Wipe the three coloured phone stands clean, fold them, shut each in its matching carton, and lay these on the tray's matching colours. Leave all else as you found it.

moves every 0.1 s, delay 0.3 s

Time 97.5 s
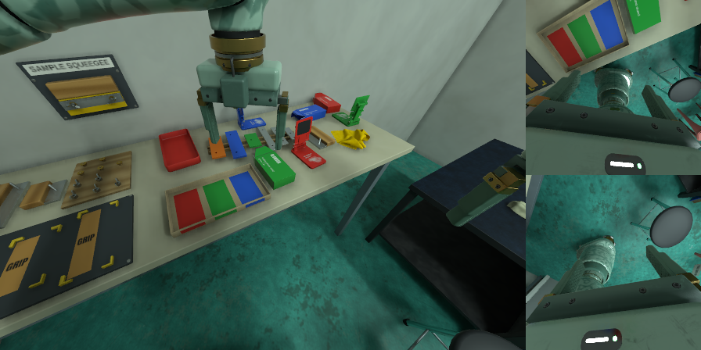C546 R584557281500600500599500484110e637527238 L492550319500600499599500485110e425503293

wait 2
L500500499 B502500503
B505500506
B508500508
B510500511
R500499499 L500499500 B512500514
B514500516
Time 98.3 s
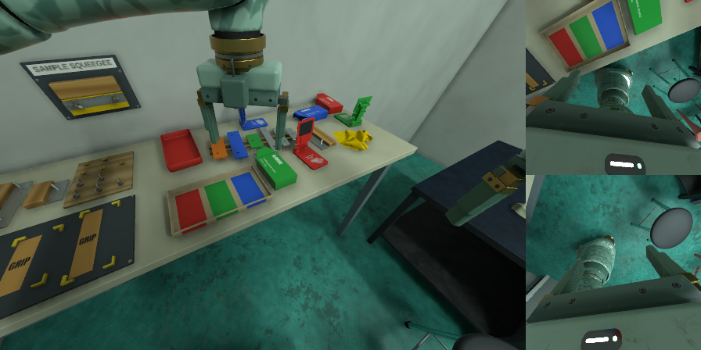C546 R584557281500600500599500484110e637527237 L492550319500600499599500485110e425503293

B516500518
B518501520
B520501522
B521500524
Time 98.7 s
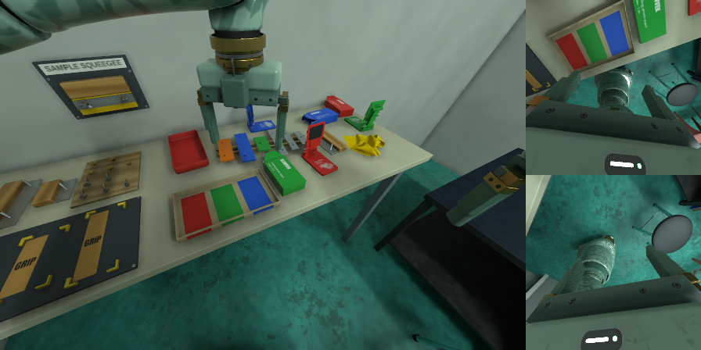C546 R584557281500600500599500484110e637527236 L492550319500600499599500485110e426503293

B523500526
B524501527
L499500500 B525501528
B525501529
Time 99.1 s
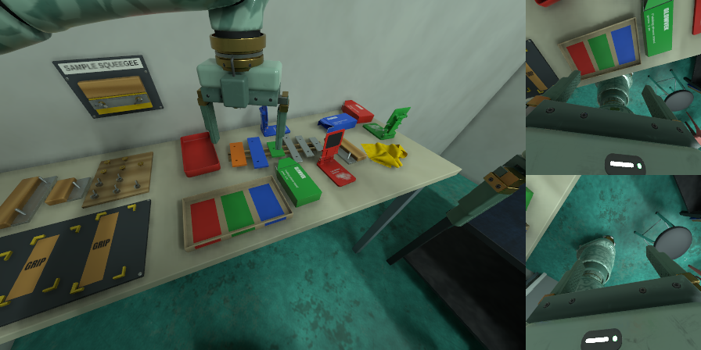C546 R584557281500600500599500484110e637527235 L492550319500600499599500485110e426503293

B526500529
B526500529
B526501529
B526501529
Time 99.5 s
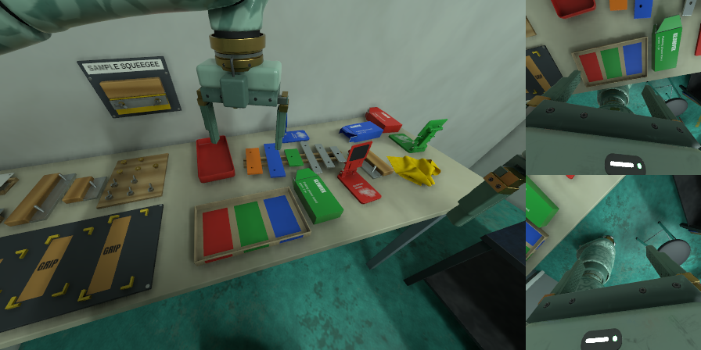C546 R584557281500600500599500484110e637527235 L492550319500600499599500485110e426503293

B525501529
B524501528
B524500527
B523500525
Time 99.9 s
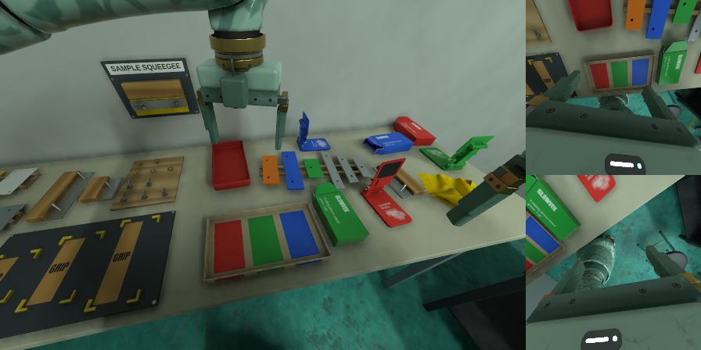C546 R584557281500600500599500484110e637527235 L492550319500600499599500485110e426503293

B521501524
B520501522
B518500520
B516500518
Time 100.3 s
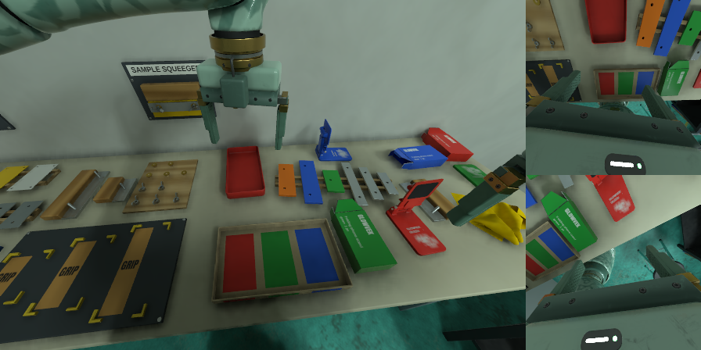C546 R584557281500600500599500484110e637527235 L492550319500600499599500485110e426503293

B514500516
B512500514
B510500511
B507500508
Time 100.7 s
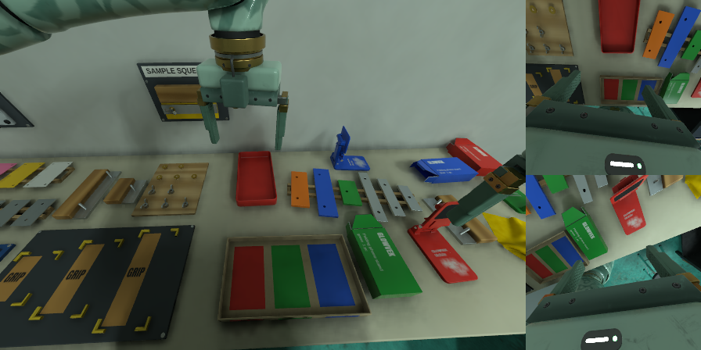C546 R584557281500600500599500484110e637527236 L492550319500600499599500485110e426503293

B505500506
hold
hold
hold
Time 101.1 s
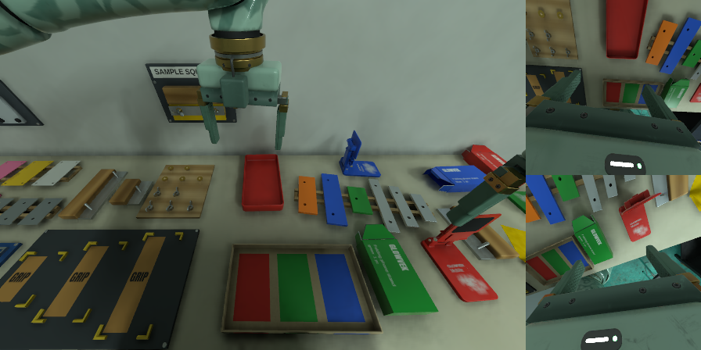C546 R584557281500600500599500484110e637527237 L492550319500600499599500485110e425503293

hold
hold
R503500501500502500460
R518505508500512500460
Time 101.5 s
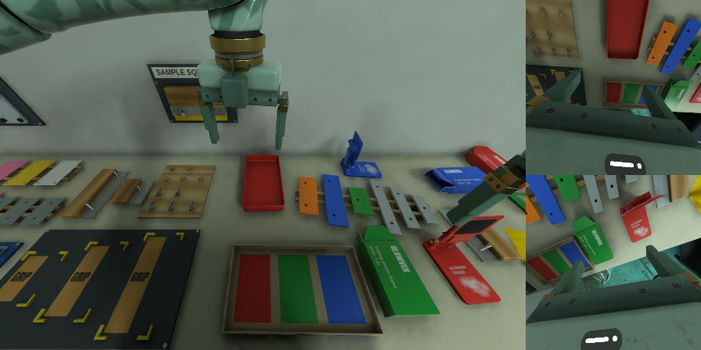C546 R584557281500600500599500484110e637527238 L492550319500600499599500485110e425503293

R534510516500524500460
R548515523500533499481
R555517526500539499500
R559518523500541499500
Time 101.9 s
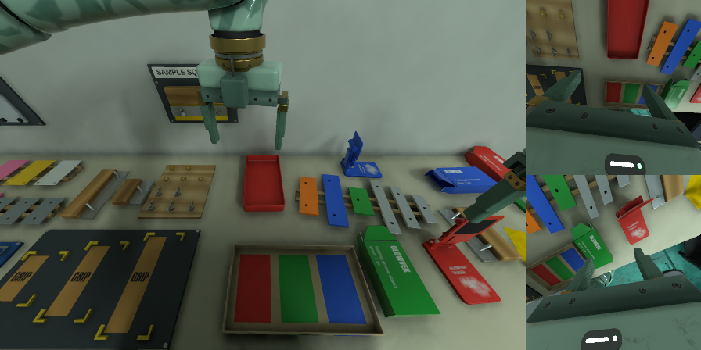C546 R590559284500600500596500472066e637529237 L492550319500600499599500485110e425503293

R561518519500541499500
R563519511500541498500
R564519503500541498500
R564519493501541498500
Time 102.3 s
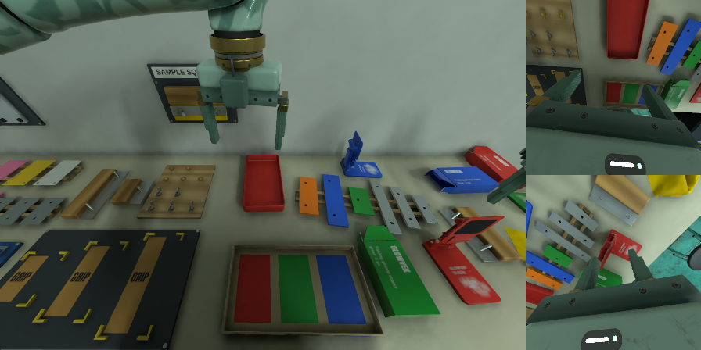C546 R613566294499600500566500425052e639536233 L492550319500600499599500485110e425503293

R562518485501541498500
R561520480500541498500
R558522479500539499500e500507485
R545526482500531499500e499506488
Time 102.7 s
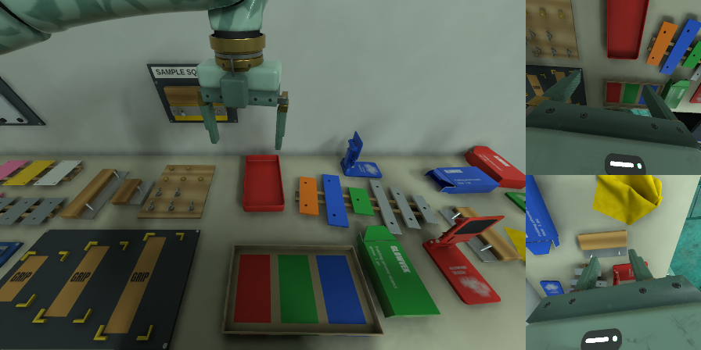C546 R640574295499600500510500401052e639542228 L492550319500600499599500485110e425503293

R530526487500522498500e499506491
R515517493500512498500
hold
hold
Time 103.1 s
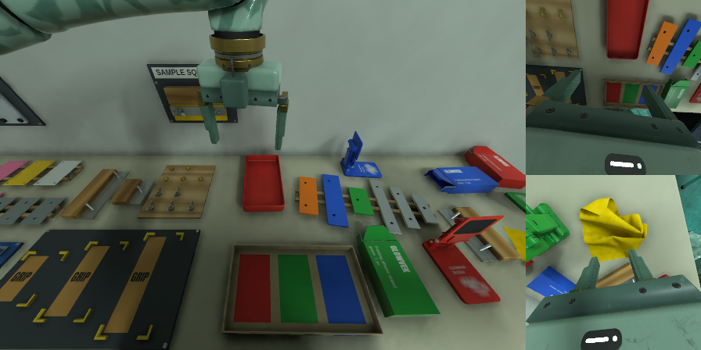C546 R661585288499600500460499408052e639546222 L492550319500600499599500485110e425503293

R500499500501500500500
hold
hold
hold
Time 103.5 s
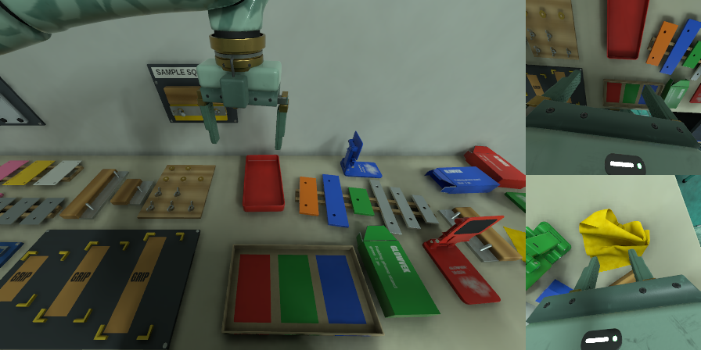C546 R664587287500600500454500411052e639547221 L492550319500600499599500485110e425503293

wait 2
R499498499
hold
R500499500
R500500500
hold
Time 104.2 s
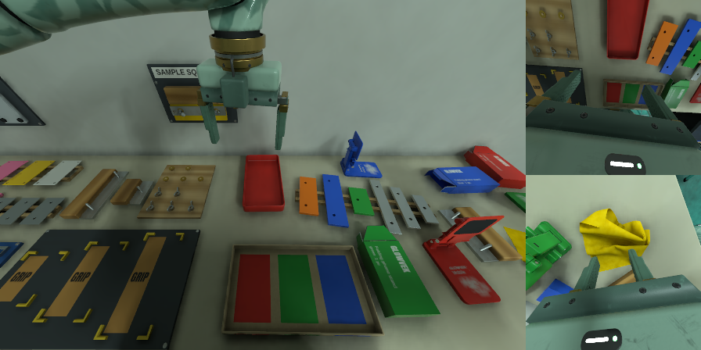C546 R664587287500600500454500411052e639547220 L492550319500600499599500485110e425503293

R499505499
R498515499
R497523500
R497525500
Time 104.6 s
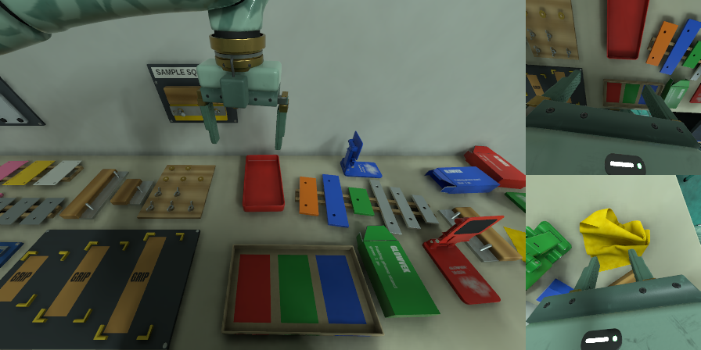C546 R664587287500600500454500411052e639547220 L492550319500600499599500485110e425503293

R497522499
R499518499
R499515499500500500500
R500514499
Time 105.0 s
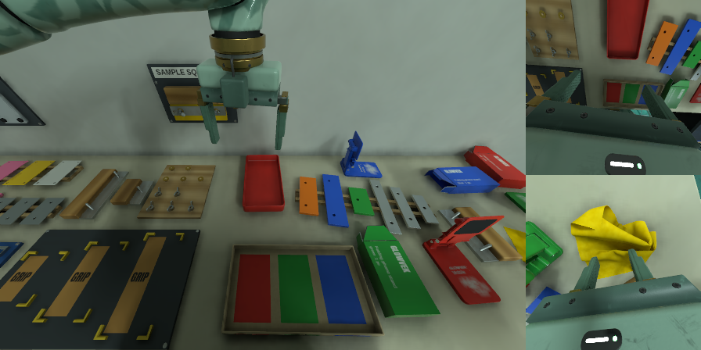C546 R663596287500600500454500411052e638548219 L492550319500600499599500485110e425503293

R500510499
R500504499500500500497
R500505499500500500490
hold
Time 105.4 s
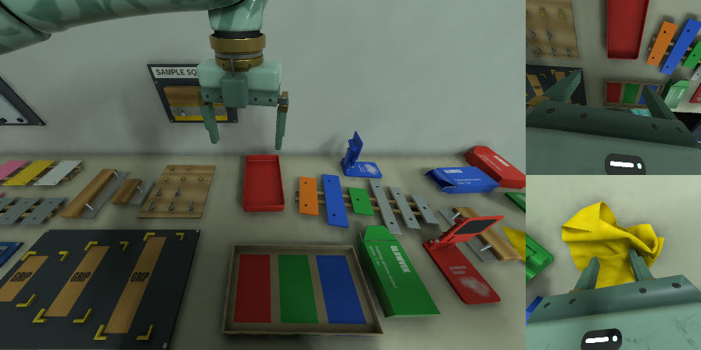C546 R662603287500600500454500411053e638549219 L492550319500600499599500485110e425503293

R501504500501500500509
hold
hold
hold
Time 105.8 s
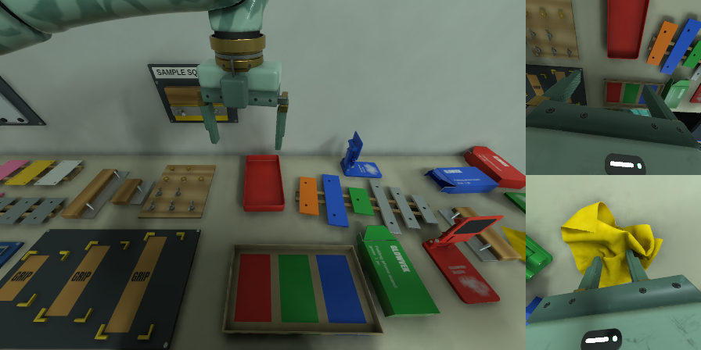C546 R662603287500600499454499411043e639549219 L492550319500600499599500485110e425503294

hold
hold
R500504499501500500490
hold
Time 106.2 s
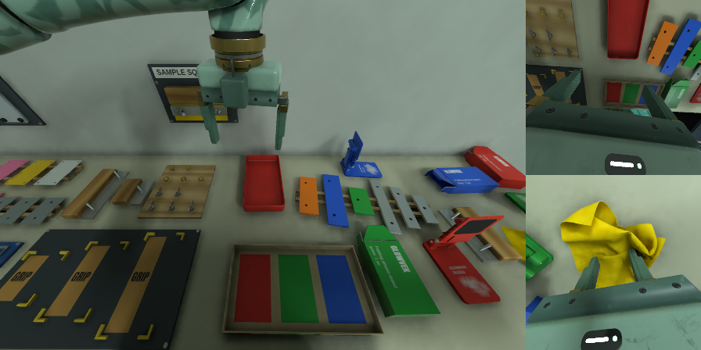C546 R662603287500600499454499411052e639549219 L492550319500600499599500485110e425503293

hold
hold
R501503499500500500490
R501503499500500499490
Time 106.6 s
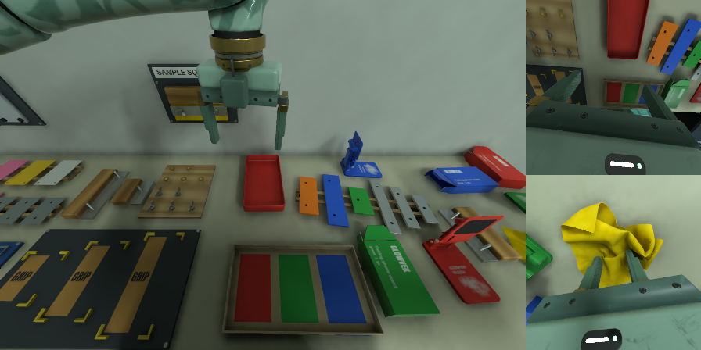C546 R662603287500600499454499411042e639549219 L492550319500600499599500485110e425503294

R502503500501500499497
hold
hold
hold
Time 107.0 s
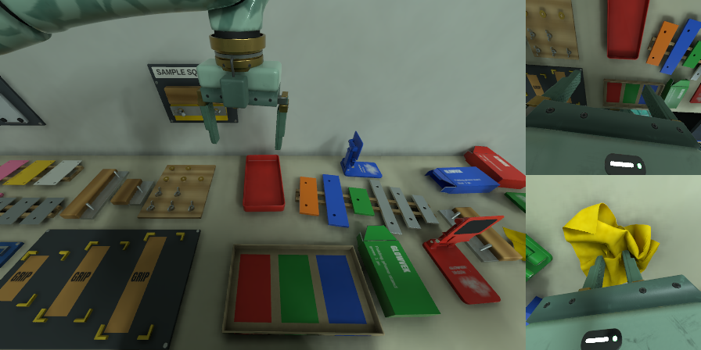C546 R662603287500600499454499411033e639549219 L492550319500600499599500485110e425503293

R501503499500500500490
R501503499500500500490
R501503500501500500497
hold
hold
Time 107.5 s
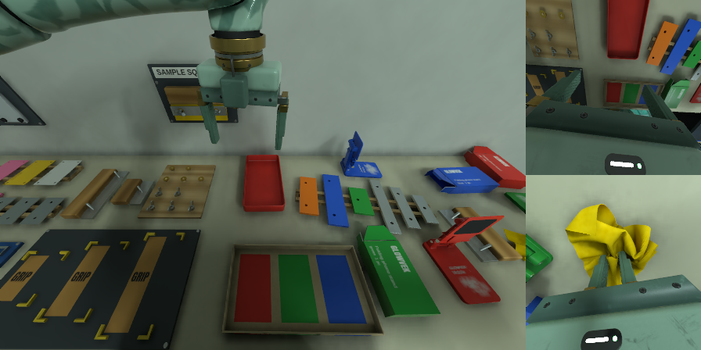C546 R662604287500600499454499411021e639549219 L492550319500600499599500485110e425503293

hold
R501502499500500500491
hold
R501502500500500500497
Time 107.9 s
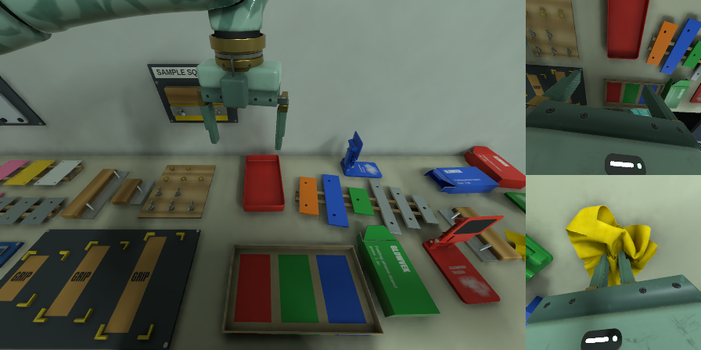C546 R662604287500600500454500411018e639549219 L492550319500600499599500485110e425503293

hold
hold
hold
hold
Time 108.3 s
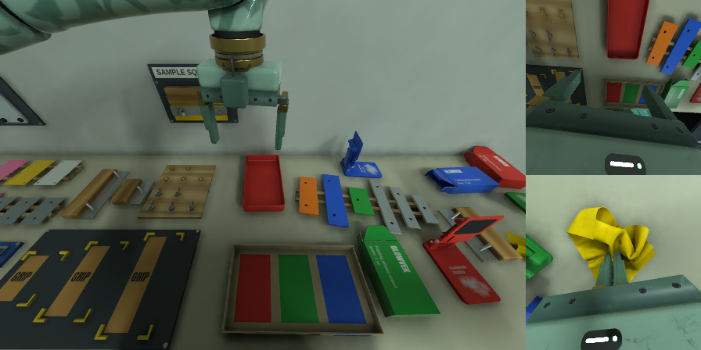C546 R662603287500600499454499411004e638549219 L492550319500600499599500485110e425503293

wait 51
R501491500
R501480500
R500468500
R499462500
R499467500
R500476500
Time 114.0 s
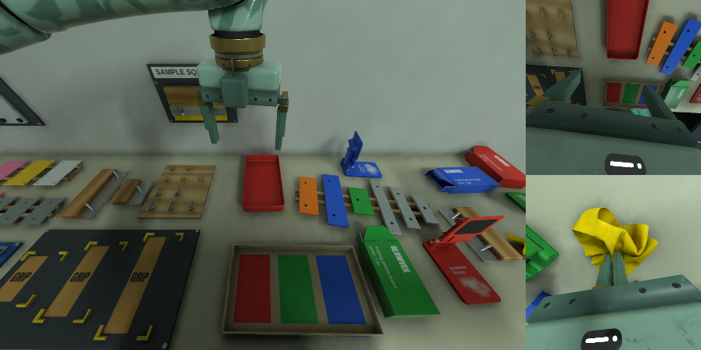C546 R662598287500600500454499411004e638548219 L492550319500600499599500485110e425503293

R500487500
hold
R500499500
hold
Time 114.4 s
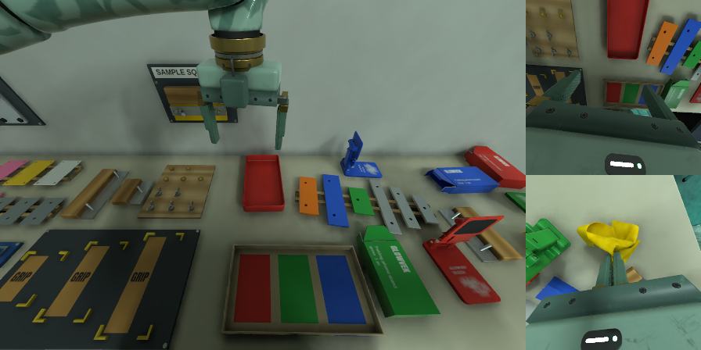C546 R662585287500600500454500411004e639545220 L492550319500600499599500485110e425503293

hold
hold
R500490500
R500482500
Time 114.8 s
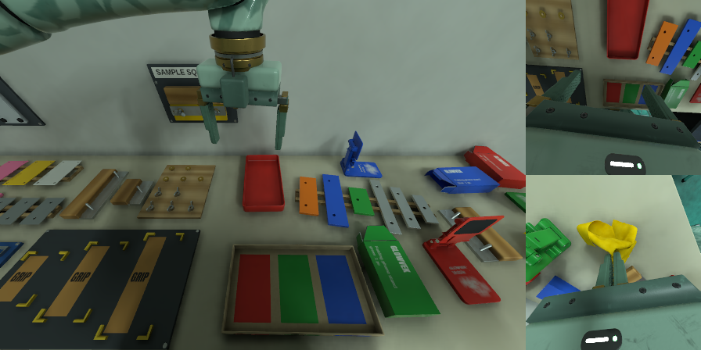C546 R662585287500600500454500411004e639545220 L492550319500600499599500485110e425503293

R499486499
hold
hold
R500500500
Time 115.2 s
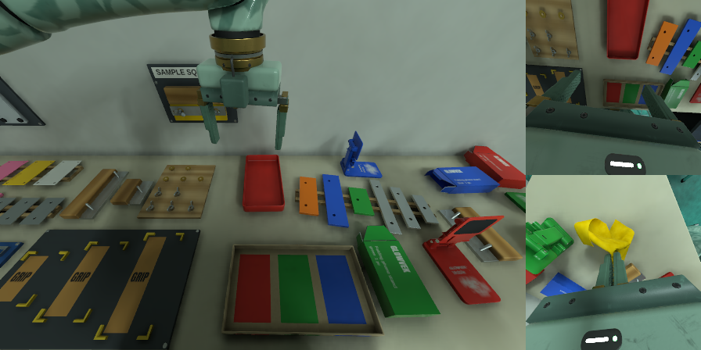C546 R662580287500600500454500411004e639544221 L492550319500600499599500485110e425503293

hold
hold
hold
hold
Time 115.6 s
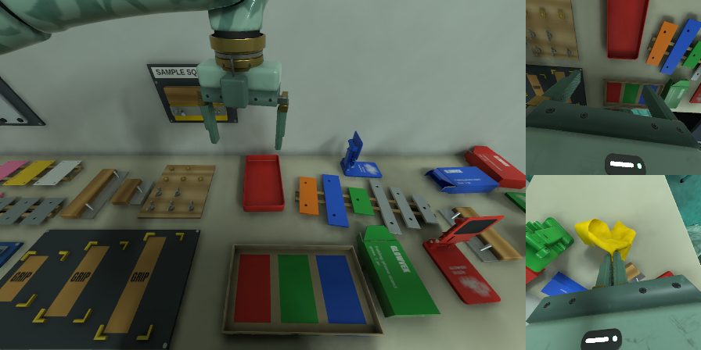C546 R662580287500600500454500411004e639544221 L492550319500600499599500485110e425503293

hold
hold
hold
hold
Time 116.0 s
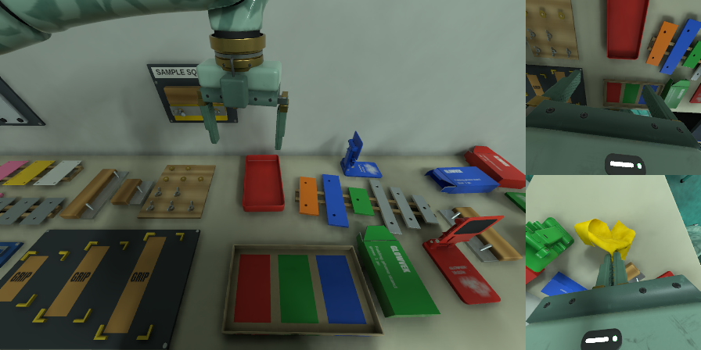C546 R662580287500600500454500411004e639544221 L492550319500600499599500485110e425503293

hold
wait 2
R494499509500515499500
R487500520500531498500
R481500528500541498500
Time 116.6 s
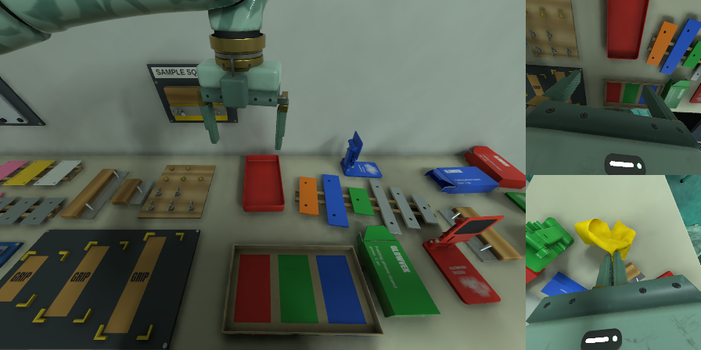C546 R662580287500600500454500411004e639544221 L492550319500600499599500485110e425503293

R479500531500546498500
R479500532500549498500
R478500532500550498500
R477500532500551499500e495485531 Le500500499
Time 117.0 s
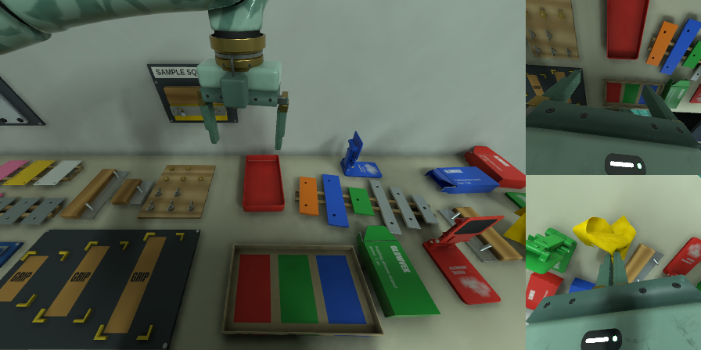C546 R656580296501600498419500442004e639541227 L492550319500600499599500485110e425503293

R478500532500551499500
R478499532500550499500
R477500532499550500500
R477500533500550500500
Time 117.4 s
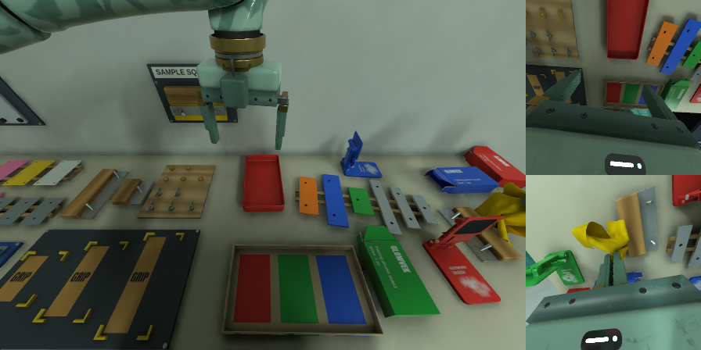C546 R646580310501600495401501513004e637536240 L492550319500600499599500485110e425503293

R477500533500550500500
R477500533500550500500
R477500533500550501500
R477500533501550501500
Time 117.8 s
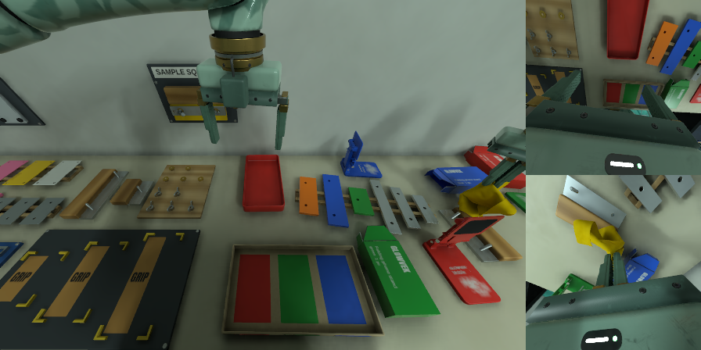C546 R636581325496600494436502577004e633532254 L492550319500600499599500485110e425503293

R477500533501550501500
R478501533501549501500
R478502534501549501500
R478503534502550501500
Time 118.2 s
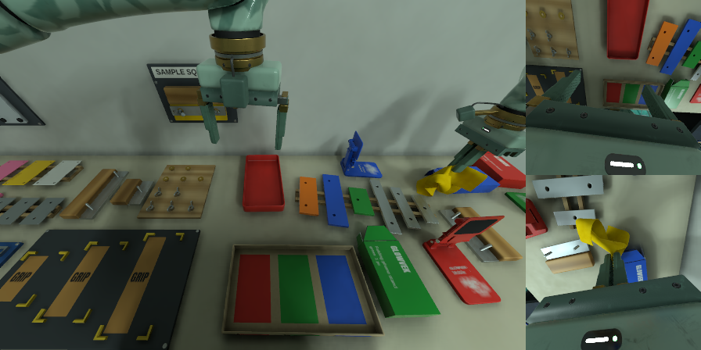C546 R628581337491600497497503600004e626533267 L492550319500600499599500485110e425503293

R479505532502548501500
R484512525502538501500
R490517517502526500500
R495512508501513500500
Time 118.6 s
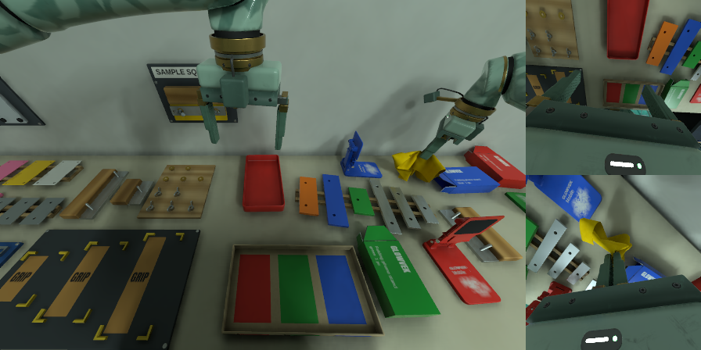C546 R617582354490599506572503570004e618535278 L492550319500600499599500485110e425503293

hold
hold
hold
hold
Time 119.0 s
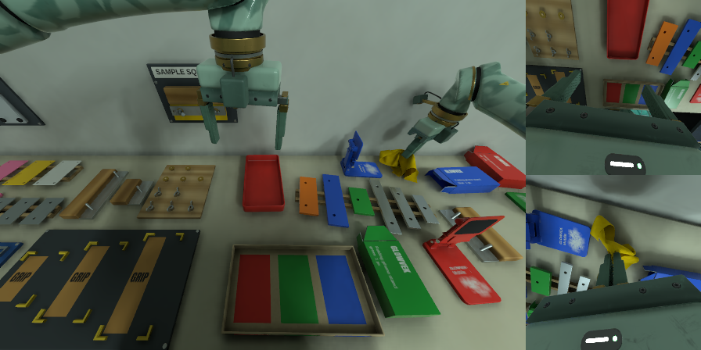C546 R613588360492599509590504543003e613539283 L492550319500600499599500485110e425503293

hold
hold
hold
hold
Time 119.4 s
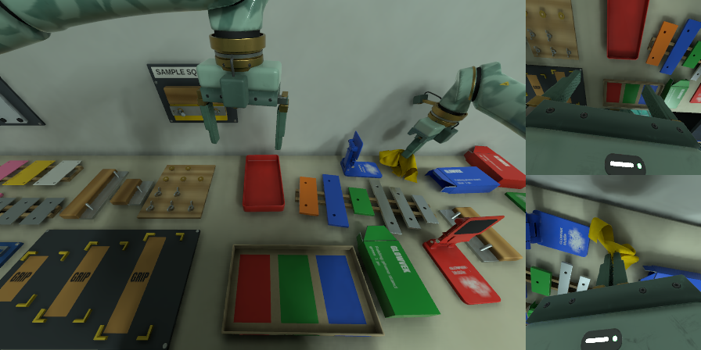C546 R613587360492599509590504543003e613539283 L492550319500600499599500485110e425503293

hold
hold
hold
hold
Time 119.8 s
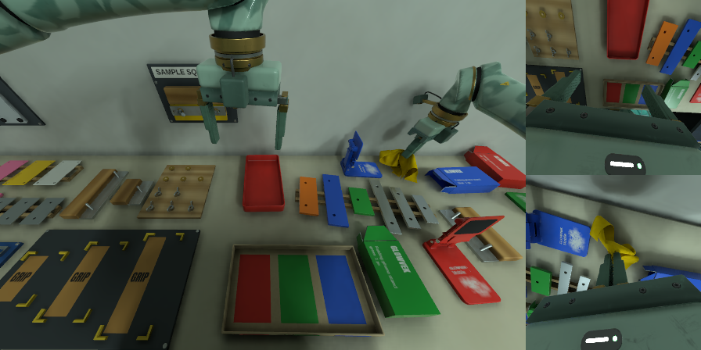C546 R613587360492599509590504543003e613539283 L492550319500600499599500485110e425503293

hold
hold
R485502500e500498500
R469504501
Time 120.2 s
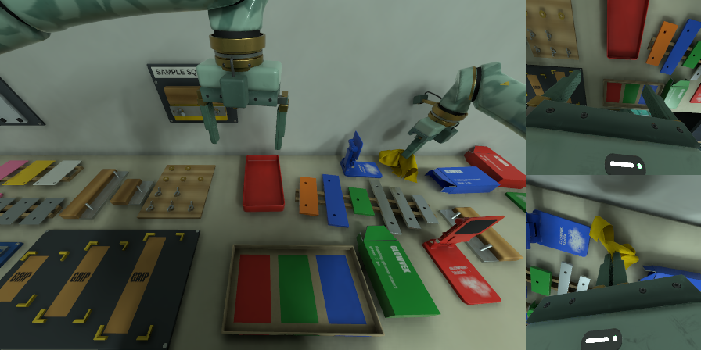C546 R613587360492599509590504543003e613539283 L492550319500600499599500485110e425503293

R458506502
R455509502501501500500
R465515502
R478521501
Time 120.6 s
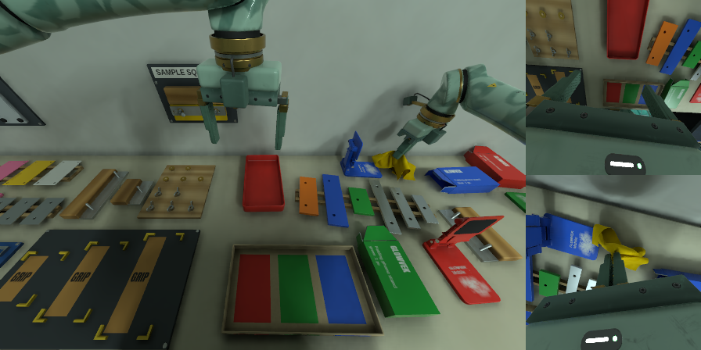C546 R604589361492599509590503543003e613539283 L492550319500600499599500485110e425503293

R490524500
R497522500
R500513503
R501505506
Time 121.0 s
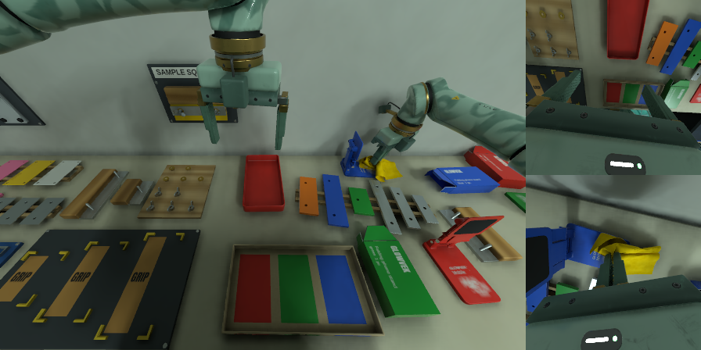C546 R591596362492599510591503542003e611543285 L492550319500600499599500485110e425503293

R499505507
R496505506
R494505501
R493505496
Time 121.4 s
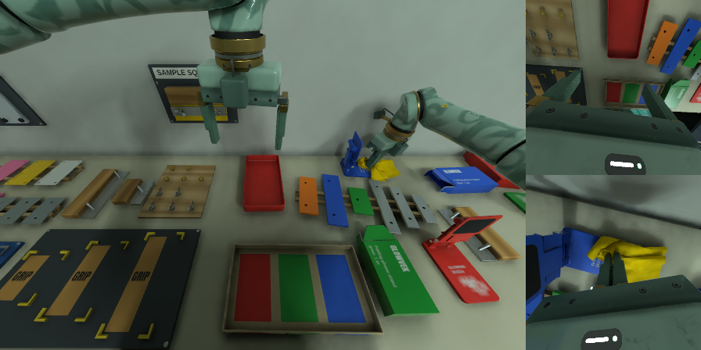C546 R591600364492599510591503542003e609546287 L492550319500600500599500485110e425503294

R494505490
R497505485
R502505485
R506505488
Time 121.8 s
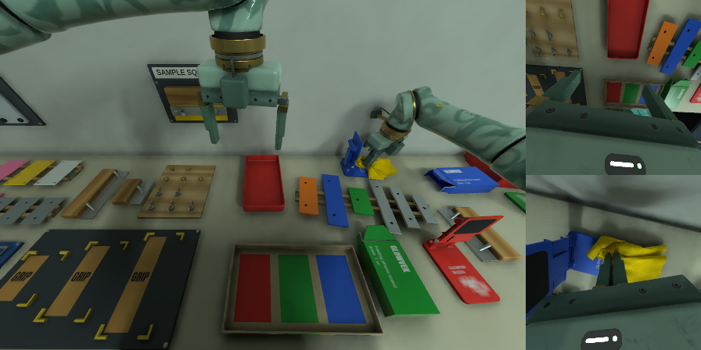C546 R588600363493599511591502542004e608546287 L492550319500600499599500485110e425503293

R505505493
R503505496
hold
hold
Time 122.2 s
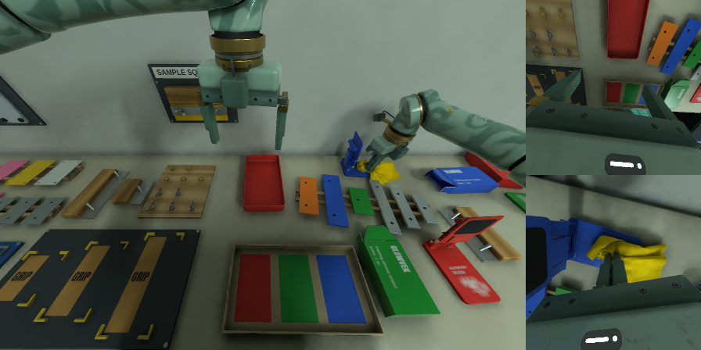C546 R589600359492599511591502542003e613546283 L492550319500600499599500485110e425503293

hold
R508505501
R513505504
R512505510499500500500
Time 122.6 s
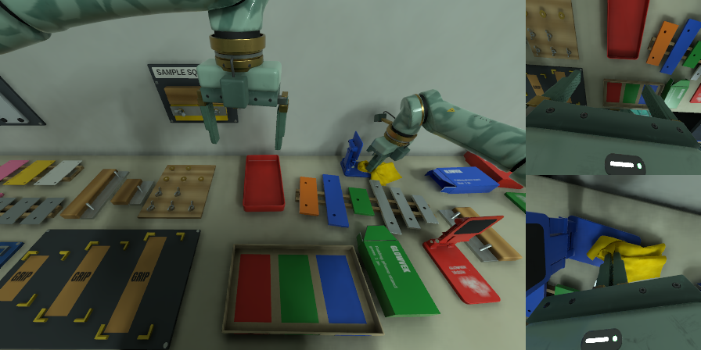C546 R589600358492599511591502542003e614546283 L492550319500600499599500485110e425503293

R507505516
R500505518
R493505516
R489505509
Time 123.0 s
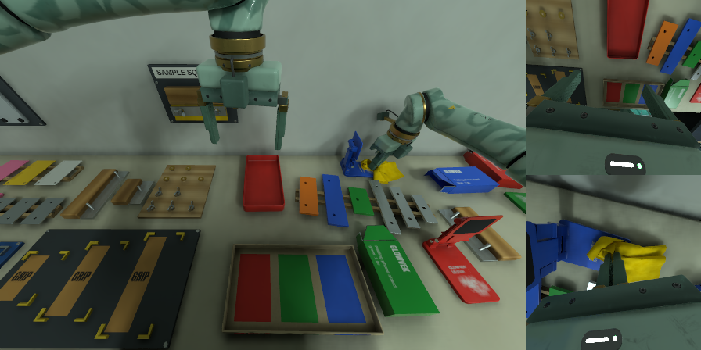C546 R592600361492599510591503542003e612546285 L492550319500600500599500485110e425503294

R488505500
R489505489
R492505480
R499505476
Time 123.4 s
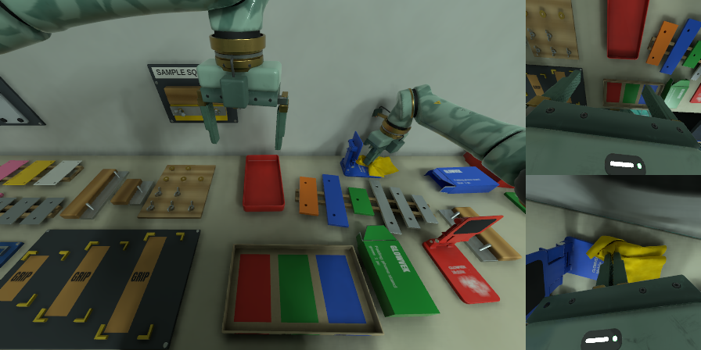C546 R589600367492599510591503542004e605546290 L492550319500600499599500485110e425503293

R505505478
R511505486
R516505495
R517505507
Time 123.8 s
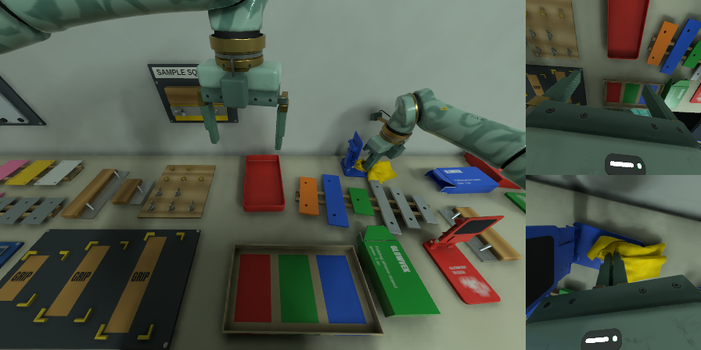C546 R587600359493599511591502542003e612546285 L492550319500600499599500485110e425503293

R514505517
R507505524
R499505525
R490505518
